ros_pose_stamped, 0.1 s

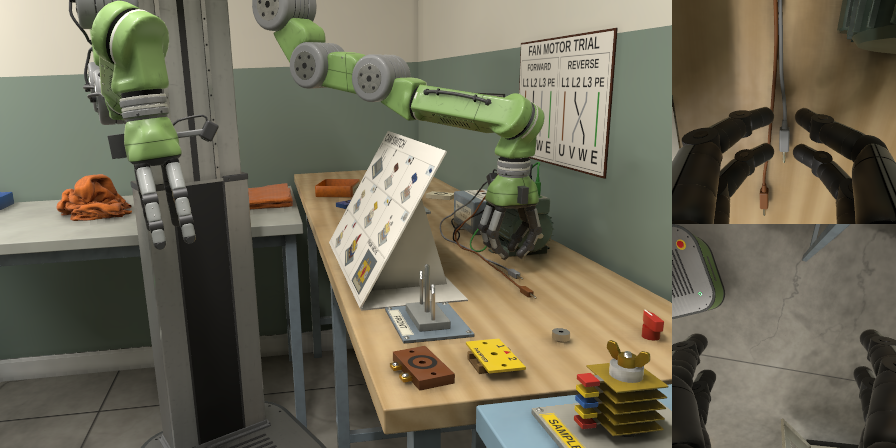R 554 -259 195, 8 6 -99, 98 -20 7, 126, tips 18 -74 147, 18 74 147, -18 74 147, -18 -74 147. L 600 385 50, -5 2 -100, 37 93 0, 17, tips 18 17 147, 18 -17 146, -18 -17 147, -18 17 147. Base. Camera 1324 -475 381, -82 52 -24, 55 84 -4
right_pose: {position: {x: 0.5540, y: -0.2592, z: 0.1950}, orientation: {x: 0.772, y: 0.634, z: 0.050, w: 0.004}}
right_gripper: {position: 0.1261}
right_thumb: {thumb_x: 0.0184, thumb_y: -0.0739, thumb_z: 0.1467}
right_index: {index_x: 0.0184, index_y: 0.0737, index_z: 0.1467}
right_middle: {middle_x: -0.0184, middle_y: 0.0737, middle_z: 0.1467}
right_ring: {ring_x: -0.0184, ring_y: -0.0737, ring_z: 0.1467}
left_pose: {position: {x: 0.6001, y: 0.3849, z: 0.0497}, orientation: {x: -0.190, y: -0.981, z: -0.004, w: 0.028}}
left_gripper: {position: 0.0174}
left_thumb: {thumb_x: 0.0184, thumb_y: 0.0166, thumb_z: 0.1466}
left_index: {index_x: 0.0184, index_y: -0.0167, index_z: 0.1465}
left_middle: {middle_x: -0.0184, middle_y: -0.0166, middle_z: 0.1468}
left_ring: {ring_x: -0.0184, ring_y: 0.0167, ring_z: 0.1467}
base: {forward: 0.0000, left: 0.0000, turn_left: 0.000}

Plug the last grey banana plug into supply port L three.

right_pose: {position: {x: 0.5542, y: -0.2591, z: 0.1949}, orientation: {x: 0.772, y: 0.634, z: 0.050, w: 0.004}}
right_ring: {ring_x: -0.0184, ring_y: -0.0736, ring_z: 0.1467}
left_pose: {position: {x: 0.6008, y: 0.3883, z: 0.0304}, orientation: {x: -0.204, y: -0.978, z: -0.005, w: 0.027}}
left_thumb: {thumb_x: 0.0184, thumb_y: 0.0168, thumb_z: 0.1467}
left_index: {index_x: 0.0184, index_y: -0.0166, index_z: 0.1470}
left_middle: {middle_x: -0.0184, middle_y: -0.0169, middle_z: 0.1469}
left_ring: {ring_x: -0.0184, ring_y: 0.0170, ring_z: 0.1468}
